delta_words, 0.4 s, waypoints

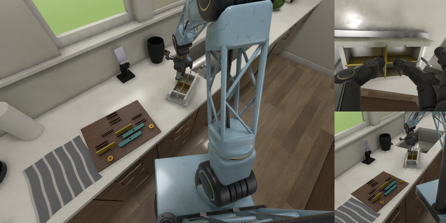R 97 641 717, 9 98 19, 41 -21 89, 15, tips 0 -23 176, 30 94 176, 0 16 178, -30 95 177. Camera 1675, 0 83 55, 100 0 0

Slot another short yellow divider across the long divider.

R up 15 tipaway 0t500501499i500500500m500500500r500500500
